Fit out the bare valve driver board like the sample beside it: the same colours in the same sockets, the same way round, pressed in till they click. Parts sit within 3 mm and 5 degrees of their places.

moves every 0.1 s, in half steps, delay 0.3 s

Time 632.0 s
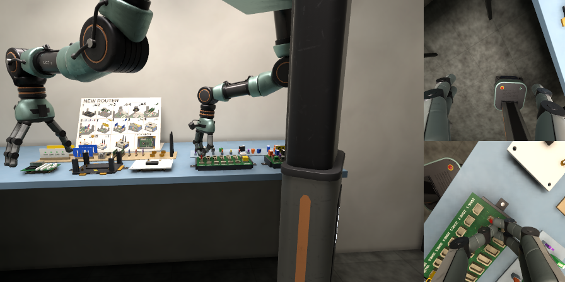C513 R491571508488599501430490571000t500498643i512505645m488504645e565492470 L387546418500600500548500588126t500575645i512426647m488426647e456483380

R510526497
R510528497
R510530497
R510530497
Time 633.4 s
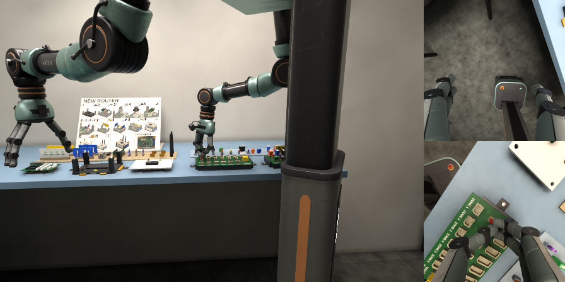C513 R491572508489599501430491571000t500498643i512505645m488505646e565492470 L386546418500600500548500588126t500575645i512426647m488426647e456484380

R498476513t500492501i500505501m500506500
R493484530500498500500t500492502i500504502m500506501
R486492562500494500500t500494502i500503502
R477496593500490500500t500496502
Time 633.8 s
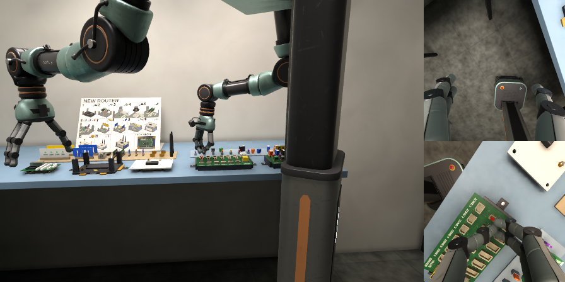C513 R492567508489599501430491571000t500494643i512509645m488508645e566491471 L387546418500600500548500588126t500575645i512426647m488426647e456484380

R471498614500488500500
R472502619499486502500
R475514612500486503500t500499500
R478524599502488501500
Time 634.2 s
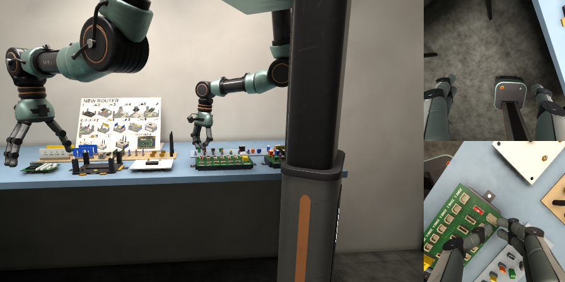C513 R488566523489599500426492567008t500487645i512512646m488512646e560490486 L387546418500600500548500588126t500575645i512426647m488426647e456484380

R484526563
R492518534
R500510510
R502502501502498501500
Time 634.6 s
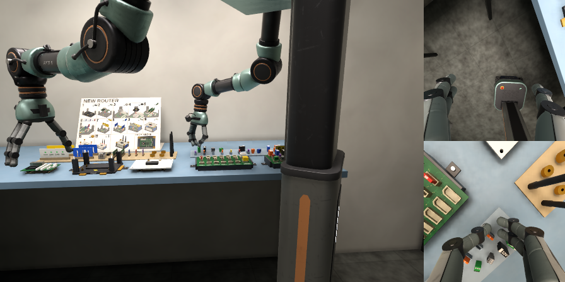C513 R482569545488599499421491560009t500486645i512512647m488512646e547486499 L387546418500600500548500588126t500575645i512426647m488426647e457484380

hold
hold
R500498497
R500498497
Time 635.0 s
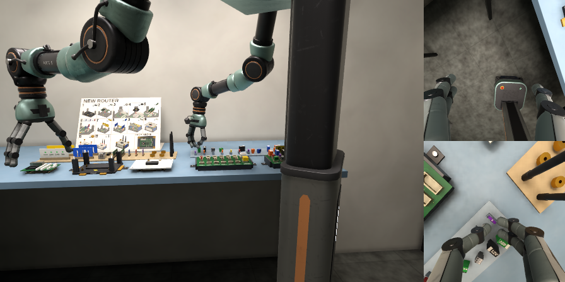C513 R481572548488599499420491560009t500486645i512512647m488512646e545486500 L387546418500600500548500588126t500575645i512426647m488426647e457484380

hold
hold
hold
R502500497
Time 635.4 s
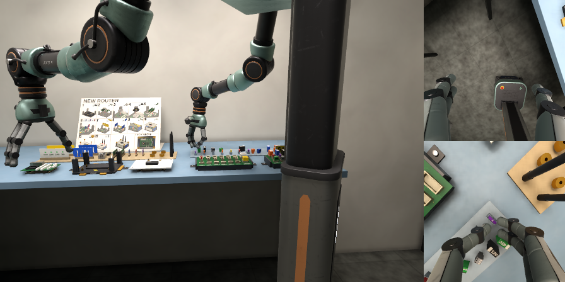C513 R481572548488599499420491560009t500486645i512512647m488512646e545486500 L387546418500600500548500588126t500575645i512426647m488426647e456484380

R502504497
R502512497
R501516498
R501516498
R501514498t500504500i500496500m500496500
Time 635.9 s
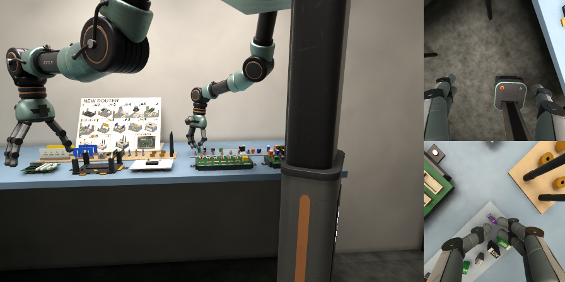C513 R482573548488599499420491560009t500486645i512512647m488512646e545486499 L387546418500600500548500588126t500575645i512426647m488426647e457484380

R501510498t500505500i500495500
R501506498i500495500m500495500
Rt500505500i500495500m500495500
Rt500505500i500495500m500495500
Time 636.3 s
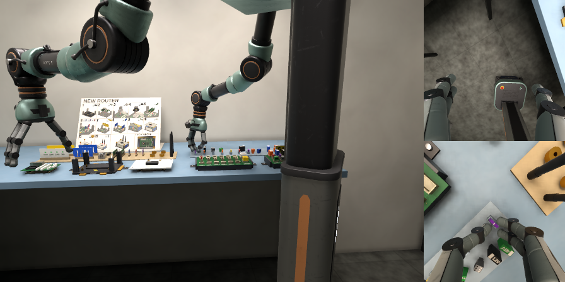C513 R482577548488599499420491560005t500489645i512510647m488510647e543486499 L387546418500600500548500588126t500575645i512426647m488426647e457484380

Rt500503499i500497499m500498499
Rt500506497i500494497m500497498
Rt500509494i500492495m500495496
Rt500509495m500495497
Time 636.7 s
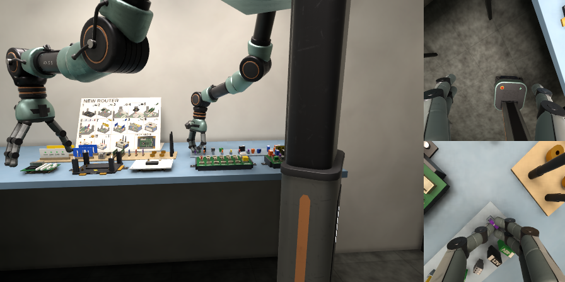C513 R482577548488599499420491560000t500492646i512507648m488506647e542486499 L387546418500600500548500588126t500575645i512426647m488426647e457484380

Rt500510495i500491496m500493497
R500492497t500507497i500494498m500497499
R500486497
R500472497i500493498m500498500
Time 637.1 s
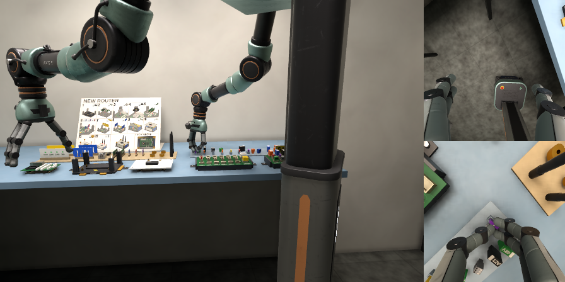C513 R482577548488599499420491560000t500493645i512506646m488505645e542486499 L387546418500600500548500588126t500575645i512426647m488426647e456484380

R504460495
R507442488500502500500
R515438471
R527456438500502503500i500492496
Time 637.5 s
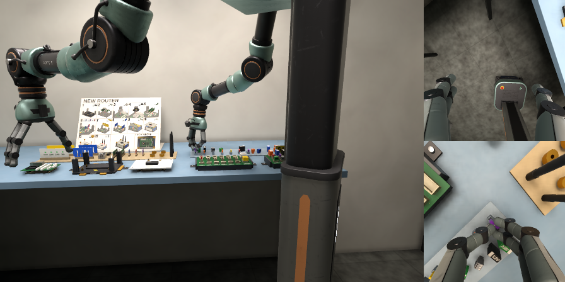C513 R481572548488599499420491560000t500493644i512507647m488503645e545486499 L386546418500600500548500588126t500575645i512426647m488426647e456484380

R543482404499504504500t500508497i500491496m500497498
R552498382498506506500t500509496i500490496m500496498
R556502374500506507500i500491496
R551510383
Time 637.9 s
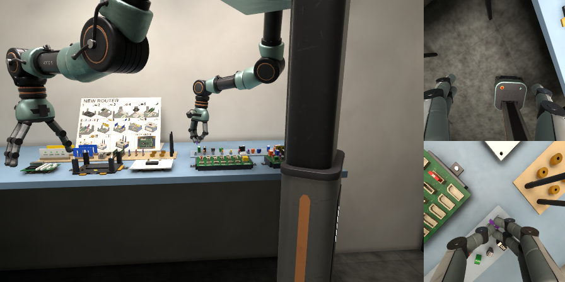C513 R487564536487599500422490561000t500493645i512507647m488503645e560488493 L387546418500600500548500588126t500575645i512426647m488426647e457484380

R542518401499504504500
R524522438
R512522471
R504514491
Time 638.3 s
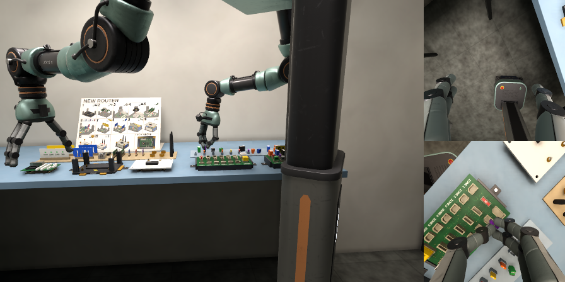C513 R497566513483599500424487564000t500493645i512507647m488502645e575488477 L387546418500600500548500588126t500575645i512426647m488426647e456484380

R502506497
hold
hold
hold
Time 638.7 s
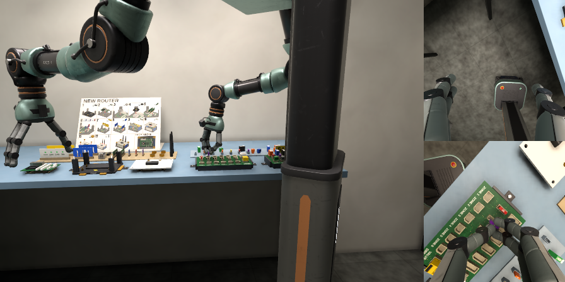C513 R498569509482598500425487564000t500493645i512507647m488502645e576488473 L386546418500600500548500588126t500575645i512426647m488426647e456483380

hold
hold
R500500500498498503500
R503500500496498505500
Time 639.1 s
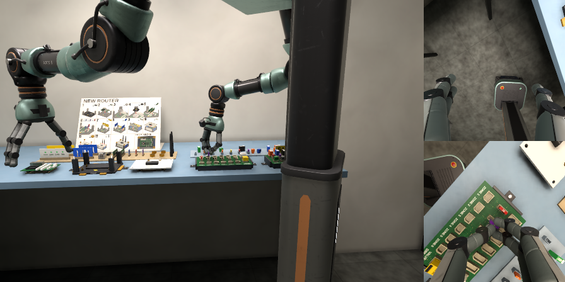C513 R498569509482598500425487564000t500493645i512507647m488502645e576488473 L387546418500600500548500588126t500575645i512426647m488426647e456484380

R503502500495496504500
R501504498495496504500
R501504498
R501504498
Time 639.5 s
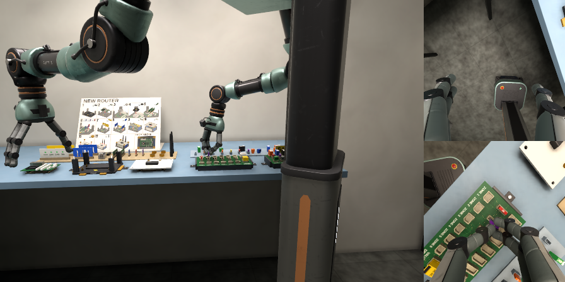C513 R498569509480598497424486563000t500493645i512507647m488502645e577488475 L387546418500600500548500588126t500575645i512426647m488426647e456484380

R501504498
R501504498
R501502498
R501502498t500506498i500492497m500497499
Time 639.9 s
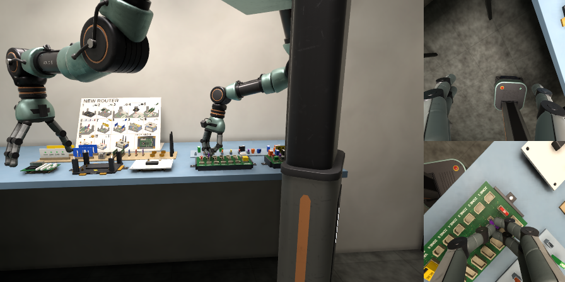C513 R498571509480598496423487563000t500493645i512507647m488502645e577488475 L387546418500600500548500588126t500575645i512426647m488426647e456484380

Rt500502499i500497499m500499500
Rt500499500i500501500m500501500
Rt500498500i500502500m500502500
Rt500497500i500503500m500504500
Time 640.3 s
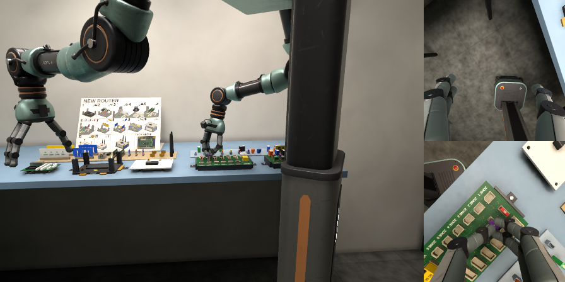C513 R498571509479598496423487563000t500493645i512507647m488502645e577488475 L387546418500600500548500588126t500575645i512426647m488426647e456483380

Rt500496500i500504500m500504500
hold
Rm500503500
Rt500499500m500504501
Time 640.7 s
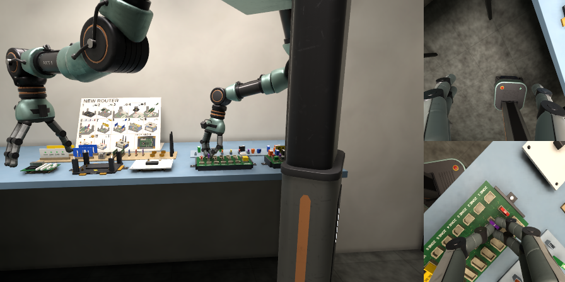C513 R498571509480598496423487563000t500490645i512510647m488505645e576488475 L387546418500600500548500588126t500575645i512426647m488426647e456484380

R501494498502506494500t500499500m500504501
R500490497504514488500
R497490498505516486500t500499501m500502501
R500492497504516488500m500502501
R500494497503510492500
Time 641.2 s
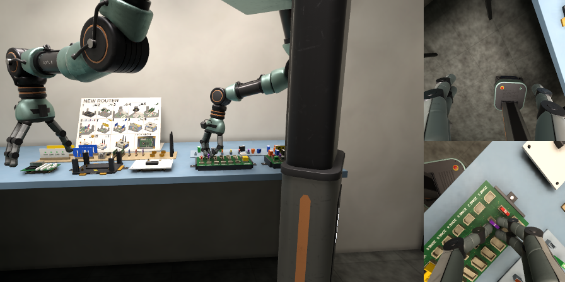C513 R499571509482598497425488565006t500488645i512512647m488510646e575489474 L387546418500600500548500588126t500575645i512426647m488426647e456484380

hold
hold
Rt500505500i500495500m500496500
Rt500506500i500494500m500495500
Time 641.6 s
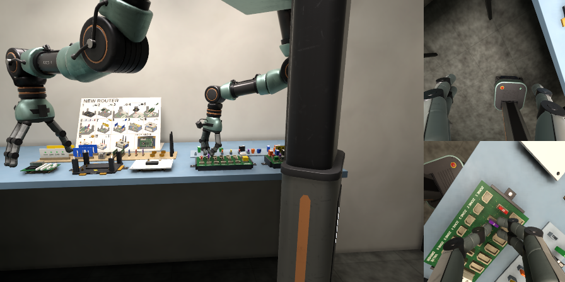C513 R498570509489599501430491571008t500487646i512512647m488512646e572490472 L386546418500600500548500588126t500575645i512426647m488426647e456484380

Rt500506500
Rt500504500i500495500m500495500
Rt500503498i500497498m500499499
Rt500506496i500494497m500496498
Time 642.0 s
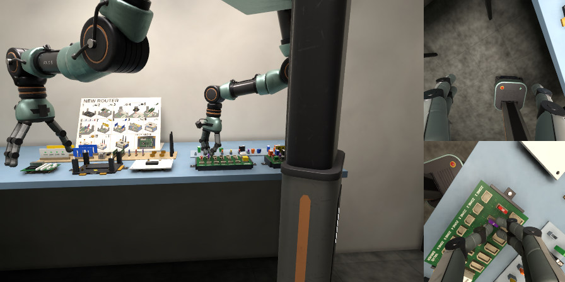C513 R498570509489599501430491571000t500491646i512508647m488509647e572490472 L387546418500600500548500588126t500575645i512426647m488426647e456484380

Rt500510494i500491495m500494496
Rt500506497i500494497m500497498
Rt500502500i500497499m500499500
R503498500t500502499i500498499m500499500
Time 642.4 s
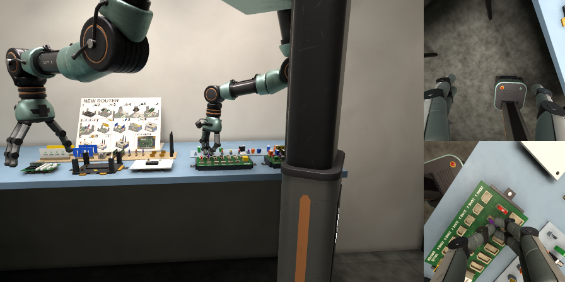C513 R498570509489599501430491571000t500495644i512506646m488505646e572490472 L387546418500600500548500588126t500575645i512426647m488426647e456484380

R503496500t500503499i500497499
R501496498t500504498i500496499m500496499
Rt500505498i500495498m500496498
R501500498t500504499i500497499m500497499
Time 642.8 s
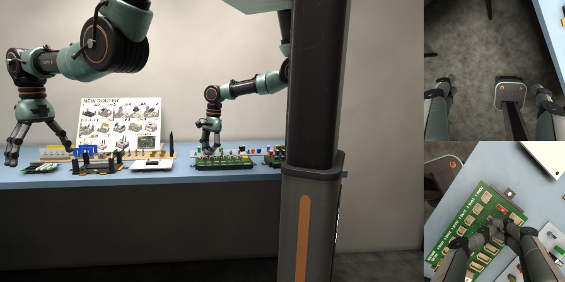C513 R498569509489599501430491571000t500496644i512504645m488505646e572490472 L387546418500600500548500588126t500575645i512426647m488426647e456484380

R502506497
R504508498t500504498
R506510499t500505497i500496498m500496498
R506512499t500506497i500495498
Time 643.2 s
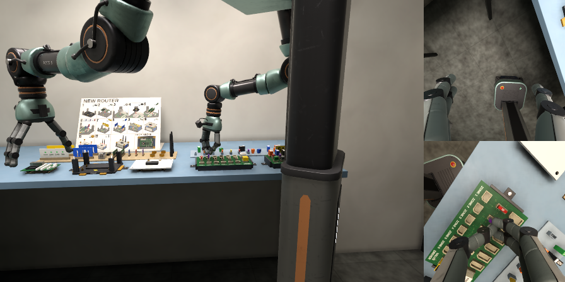C513 R498569509489599501430491571000t500497644i512504646m488505645e572490472 L387546418500600500548500588126t500575645i512426647m488426647e456483380

R506514499i500494498m500495498
Rt500506497m500495498
hold
hold
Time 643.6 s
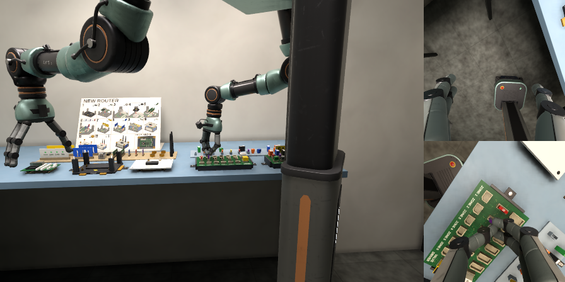C513 R498570509489599501430491571000t500497643i512504645m488505645e572490472 L387546418500600500548500588126t500575645i512426647m488426647e456483380

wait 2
R507510498
R507514498
R507518498
R507520498
R510524497
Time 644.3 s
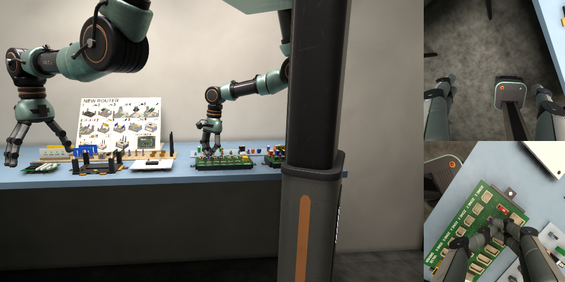C513 R498571509488599501430491571000t500497643i512505645m488504645e572490472 L387546418500600500548500588126t500575645i512426647m488426647e456483380

R510526497t500504499i500495499m500497499
R508522499
R508526499t500505498i500494498m500496498
R510530497
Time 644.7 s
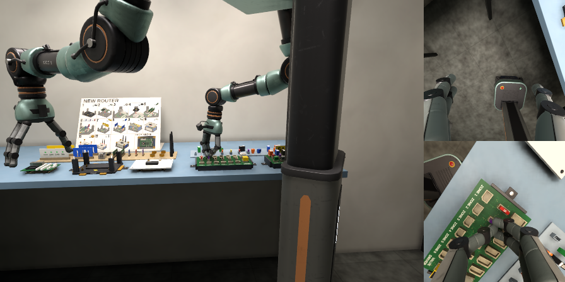C513 R499572509488599502430490571000t500497643i512505645m488504645e572490471 L387546418500600500548500588126t500575645i512426647m488426647e456483380

R510532497
hold
hold
hold
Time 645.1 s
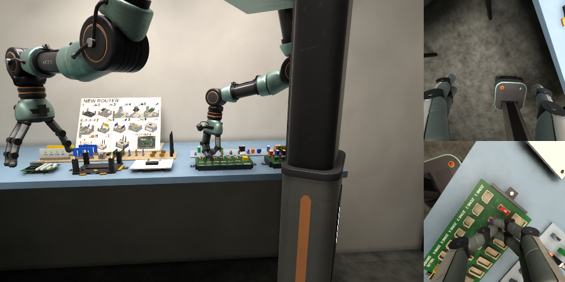C513 R499573508487599502430490571000t500498642i512506645m488505645e572490472 L387546417500600500548500588126t500575645i512426647m488426647e456483380

R508520499
R506510499
R504500498
R503494500i500495499
R502490497t500502499i500499499m500499499
R502484497t500501499i500501499m500499500
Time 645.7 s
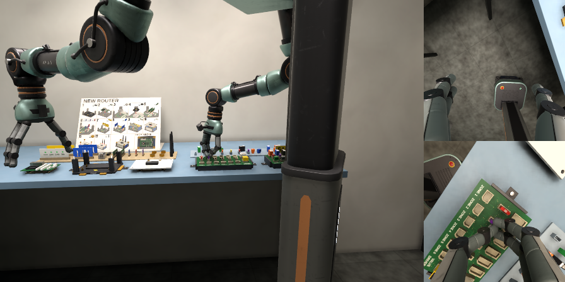C513 R499572509488599501430491571000t500498643i512505645m488505645e572490471 L386546418500600500548500588126t500575645i512426647m488426647e456484380

R502476497t500499499i500502499m500501500
R502472501t500495500i500505500m500504500
R502476511500502500500t500486501i500512501m500511500
R502484527498506499500t500486502m500512501
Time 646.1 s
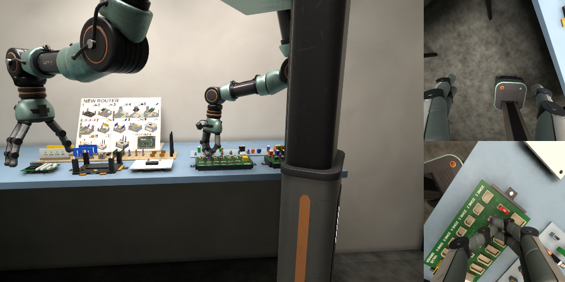C513 R499570508489599501430491571000t500497643i512505645m488505645e573490471 L386546418500600500548500588126t500575645i512426647m488426647e456484380

R504492558498512496500t500489502i500509501
R506496588499518494500t500494501
R508498609498526493500t500497501i500502501
R509498617498532493500
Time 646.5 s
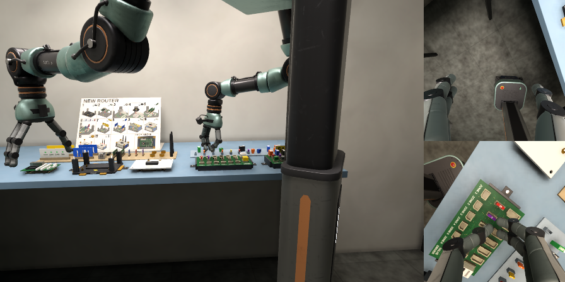C513 R499566512490599501432492573013t500485644i512515646m488515646e573489478 L387546418500600500548500588126t500575645i512426647m488426647e456484380

R508498619498534493500
R508502619499534494500
R506514608501528496500
R507526593501522496500
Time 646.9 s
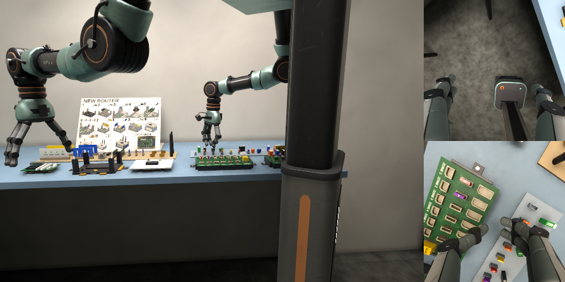C513 R500566535495600501448497585020t500481645i512518647m488518646e567485496 L387546418500600500548500588126t500575645i512426647m488426647e456484380

R504528561501512496500
R503520530
R501508508501502498500
R503500500
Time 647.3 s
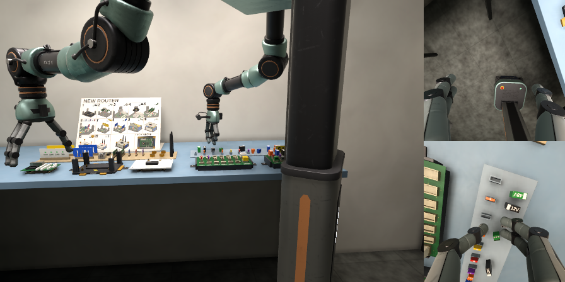C513 R501570557499600500464499593020t500481645i512518647m488518646e555482506 L387546418500600500548500588126t500575645i512426647m488426647e456484380

hold
hold
hold
hold
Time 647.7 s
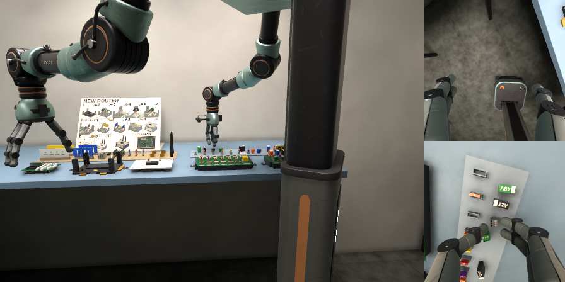C513 R502572560500600500466499594020t500481645i512518647m488518646e553482506 L387546418500600500548500588126t500575645i512426647m488426647e457484380

hold
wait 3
R501502498502502501500
R501506498502504501500
R502512497500506500500
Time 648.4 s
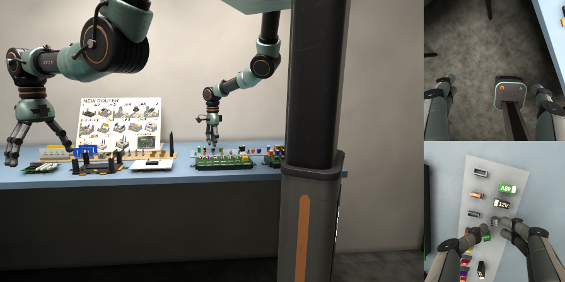C513 R502572559500600501466499594020t500481645i512518647m488518646e553482506 L387546418500600500548500588126t500575645i512426647m488426647e456484380

R502518497
R502520497500502500500
R501518498t500504500i500496500m500497500
R500510500t500505500i500495500m500496500
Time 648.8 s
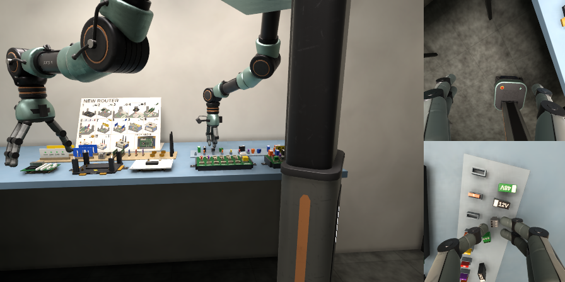C513 R502574559499600501468499595020t500481645i512518647m488518646e551482506 L387546418500600500548500588126t500575645i512426647m488426647e456484380

R500506497i500495500
Rt500504500i500496500m500496500
Rt500502499i500498499m500499500
R501498498t500505498i500496498m500497499
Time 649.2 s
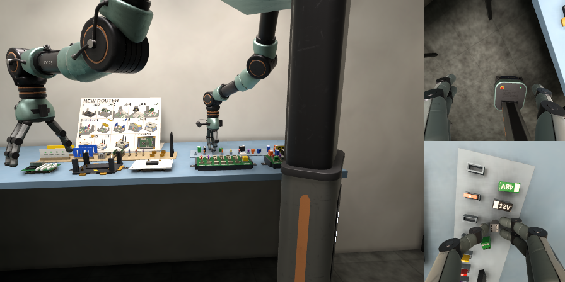C513 R502578560500600501469499595014t500484645i512515647m488515646e549482506 L387546418500600500548500588126t500575645i512426647m488426647e456484380

hold
Ri500495499m500496499
Rt500505498
R501494498
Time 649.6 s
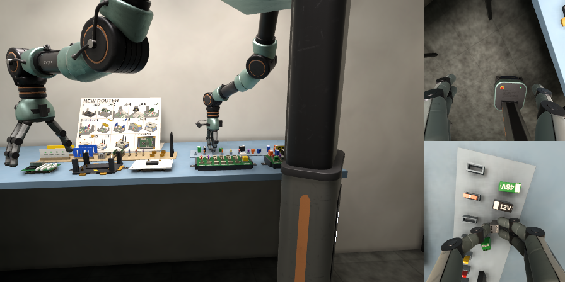C513 R502578559500600501469499595011t500486645i512514646m488514646e549482506 L387546418500600500548500588126t500575645i512426647m488426647e456484380

R502482497
R502466497
R501444488500502500500
R500430477
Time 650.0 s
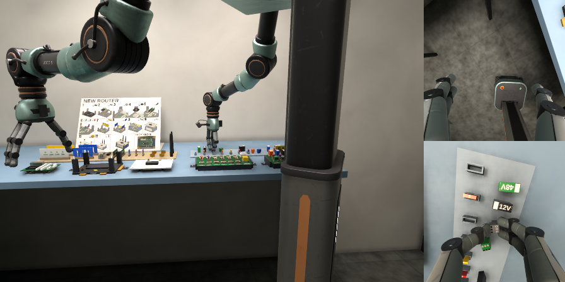C513 R502577559500600501469499595010t500486645i512513647m488513646e550482506 L387546418500600500548500588126t500575645i512426647m488426647e456484380

R499444442500504500500
R496474409502508501500
R494492382502512501500
R492498371502516501500
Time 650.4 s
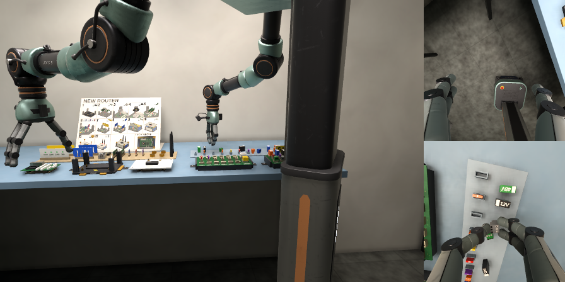C513 R501566556499600501470499595010t500486645i512513647m488513646e560482504 L387546418500600500548500588126t500575645i512426647m488426647e456484380

R492500366500518500500
R490500367500518500500
R490500367502516501500
R493502374502514501500
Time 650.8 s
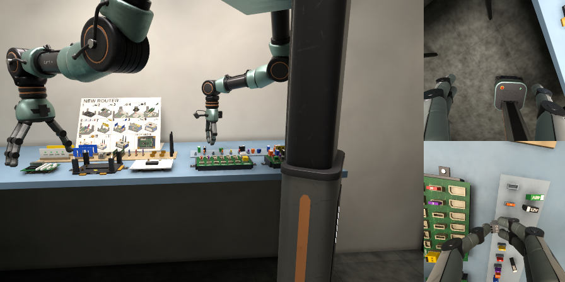C513 R500565532499600503479497598010t500486645i512513647m488513646e568488488 L387546418500600500548500588126t500575645i512426647m488426647e456484380

R496514394501510498500
R497526422501508498500
R499528459500504500500
R499522484
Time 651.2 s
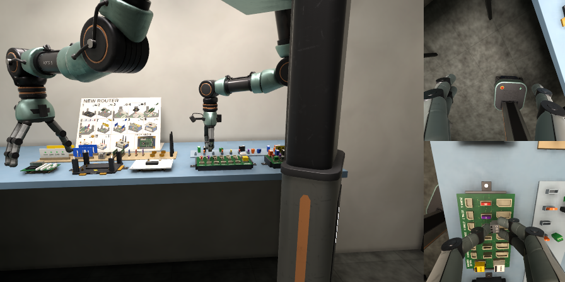C513 R498565505499600504490496599010t500486645i512513647m488513646e567491464 L387546418500600500548500588126t500575645i512426647m488426647e456484380

R501514498
hold
hold
hold
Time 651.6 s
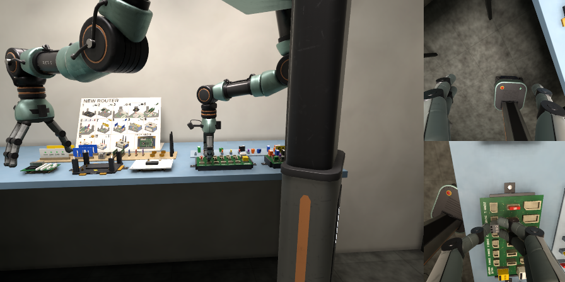C513 R498570498499600504493496600010t500486645i512513647m488513646e566491458 L386546418500600500548500588126t500575645i512426647m488426647e456483380

hold
R501498498
hold
hold
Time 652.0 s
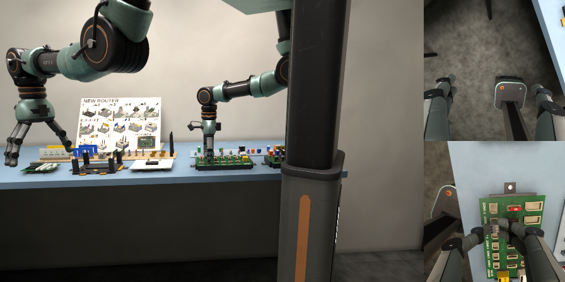C513 R498571498499600504492496600010t500486645i512513647m488513646e566491458 L387546418500600500548500588126t500575645i512426647m488426647e456484380

R501498498500504500500
R501500498500506500500
R500502500500508500500
R500504500500506500500
R500504500500504500500
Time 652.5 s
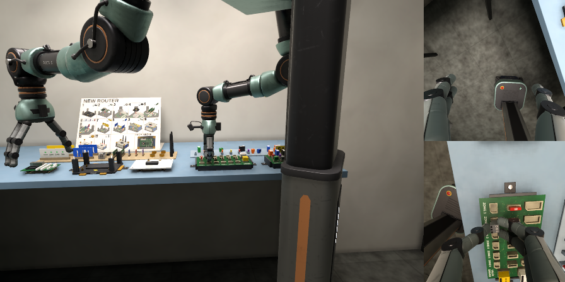C513 R498571498499600504495496600010t500486645i512513647m488513646e565492458 L387546418500600500548500588126t500575645i512426647m488426647e456484380

R501506498
hold
R503502500
R503500500
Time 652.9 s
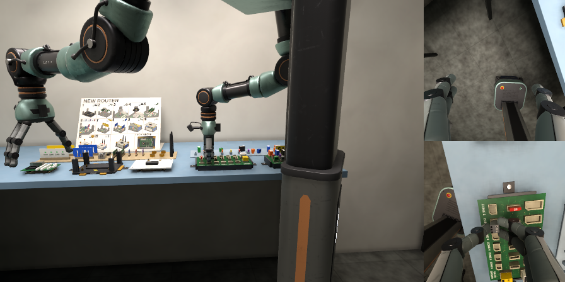C513 R497572498500600504498496600010t500486645i512513647m488513646e565492459 L387546418500600500548500588126t500575645i512426647m488426647e456484380

hold
R501500498
R501500498
R501500498t500504499i500495498m500496498
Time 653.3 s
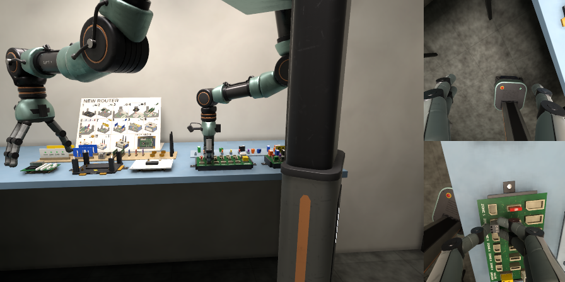C513 R498573498500600504498496600010t500486645i512513647m488513646e565492459 L387546418500600500548500588126t500575645i512426647m488426647e456484380

R501500498
R501500498
hold
hold
hold
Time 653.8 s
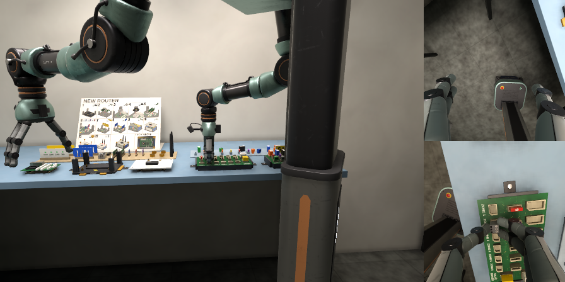C513 R498573498500600504498496600010t500485645i512513647m488513646e565492459 L387546418500600500548500588126t500575645i512426647m488426647e456484380

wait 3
Rt500503499i500498499m500499499
Rt500500499i500499500m500499500
Rt500498500i500502500m500501500
Rt500497500i500503500m500503500
Rt500496500i500504500m500504500
Rt500497500
